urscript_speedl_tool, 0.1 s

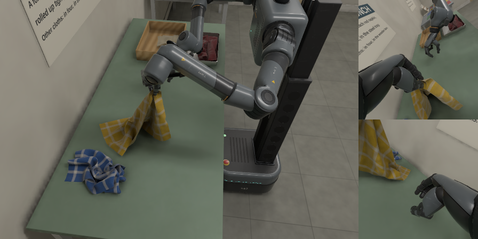R -71 834 1043, -8 97 -22, -96 -14 -24, 34, tips 17 22 123, 26 72 125, 6 72 125, -13 40 67. L -91 680 788, -4 100 9, 33 10 -94, 0, tips 16 -37 125, 24 -52 125, 6 -51 126, -14 -43 56. Base. Camera 963, 1 73 68, 100 -1 0

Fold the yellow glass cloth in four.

speedl(in_tool([-0.025, -0.028, -0.019, 0.01, 0.21, 0.03]), a=5) # right
rq_move(163) # right
set_thumb([0.000, 0.000, 0.000]) # right
set_index([0.000, 0.000, 0.000]) # right
set_middle([0.000, 0.000, 0.000]) # right
set_ring([0.000, 0.000, 0.000]) # right
speedl(in_tool([0.058, -0.109, -0.103, 0.06, -0.04, -0.16]), a=5) # left
rq_move(255) # left
set_thumb([0.000, 0.000, 0.000]) # left
set_index([0.000, 0.000, 0.000]) # left
set_middle([0.000, 0.000, 0.000]) # left
set_ring([0.000, 0.000, 0.000]) # left
set_base([0.000, 0.000, 0.00])
